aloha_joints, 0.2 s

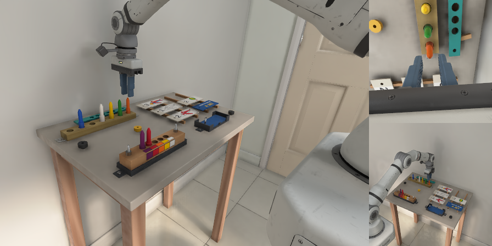R joints -4 60 60 0 60 -94, 767 46 860, 1 0 -100, 99 13 1, 25. Torso joints 497. Base. Camera 104 443 1090, 62 -67 -41, -70 -71 7
[-0.065, 1.049, 1.041, -0.001, 1.039, -1.634, 0.23, 0.497, 0.000, 0.000, 0.000]

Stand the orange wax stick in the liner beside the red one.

[-0.066, 1.070, 1.050, -0.001, 1.010, -1.633, 0.23, 0.497, 0.000, 0.000, 0.000]
